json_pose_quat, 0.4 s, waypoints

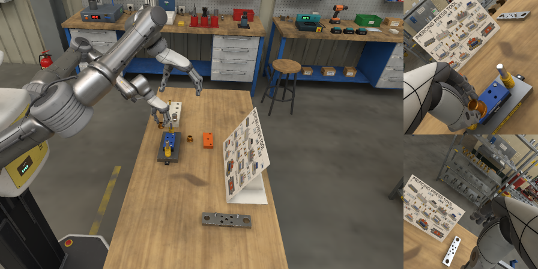R 659 129 573, 0 0 -100, 100 0 0, 104, tips 9 -10 133, 25 112 135, 7 113 135, -11 113 131. L 516 481 160, 0 0 -100, -97 26 0, 16, tips 16 -35 134, 26 -68 135, 7 -66 135, -11 -46 60. Base. Camera 743 -683 1031, 0 78 -63, 100 3 3
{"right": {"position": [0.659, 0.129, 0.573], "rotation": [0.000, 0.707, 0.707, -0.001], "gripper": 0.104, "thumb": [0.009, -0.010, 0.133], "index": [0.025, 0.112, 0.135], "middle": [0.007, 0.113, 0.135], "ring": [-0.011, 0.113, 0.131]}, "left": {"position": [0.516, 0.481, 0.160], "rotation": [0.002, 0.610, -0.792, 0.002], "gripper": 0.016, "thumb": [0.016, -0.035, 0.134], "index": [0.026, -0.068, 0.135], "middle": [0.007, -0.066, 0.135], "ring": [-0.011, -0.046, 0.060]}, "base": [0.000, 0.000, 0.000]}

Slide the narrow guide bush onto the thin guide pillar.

{"right": {"position": [0.659, 0.130, 0.573]}, "left": {"position": [0.559, 0.540, 0.167], "rotation": [0.000, 0.611, -0.792, 0.001], "gripper": 0.001, "thumb": [0.017, -0.048, 0.130], "index": [0.024, -0.060, 0.133], "middle": [0.007, -0.059, 0.133], "ring": [-0.012, -0.047, 0.060]}}
